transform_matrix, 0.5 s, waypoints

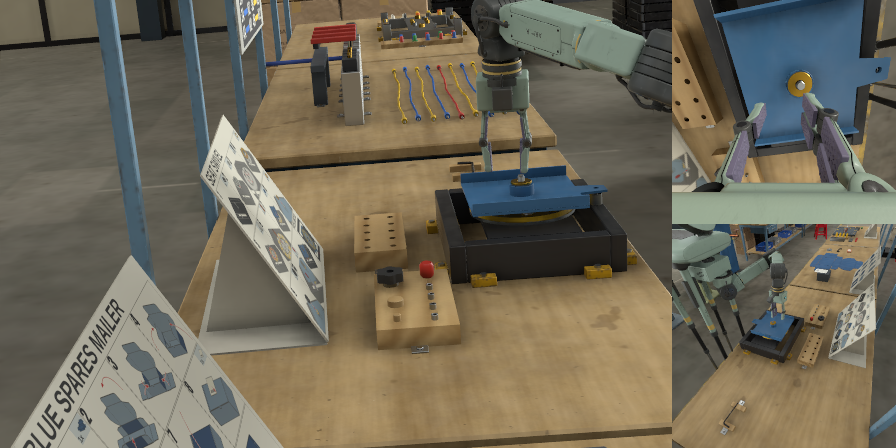R 628 -67 162, -2 -8 -100, -99 16 0, 46. Base. Camera 856 1699 614, 4 -96 -29, -100 -1 -9
matrix: -0.161 -0.987 -0.016 0.628 -0.983 0.162 -0.084 -0.067 0.085 0.002 -0.996 0.162; gripper: 0.046
base: 0.000 0.000 0.000

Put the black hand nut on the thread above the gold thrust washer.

matrix: 0.399 -0.917 0.018 0.729 -0.916 -0.399 -0.043 0.032 0.046 0.001 -0.999 0.147; gripper: 0.056
